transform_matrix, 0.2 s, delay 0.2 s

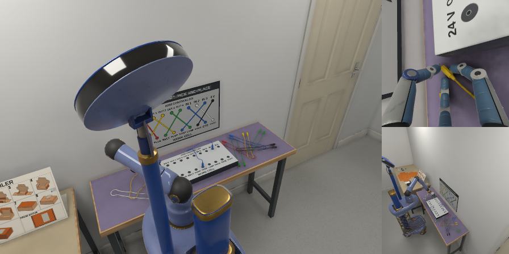R 577 -106 18, 43 -60 -68, -39 55 -74, 24, tips 0 -20 147, 18 9 146, -18 9 146. Base. Camera -584 340 1157, 69 -45 -57, -58 -81 -6
matrix: -0.814 -0.393 0.427 0.577 -0.581 0.552 -0.598 -0.106 0.000 -0.735 -0.678 0.018; gripper: 0.024; thumb: 0.000 -0.020 0.147; index: 0.018 0.009 0.146; middle: -0.018 0.009 0.146
base: 0.000 0.000 0.000

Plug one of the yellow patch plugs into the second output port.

matrix: -0.814 -0.393 0.427 0.580 -0.580 0.552 -0.599 -0.106 0.000 -0.736 -0.678 0.014; gripper: 0.009; thumb: 0.000 -0.013 0.147; index: 0.011 0.006 0.146; middle: -0.011 0.006 0.147
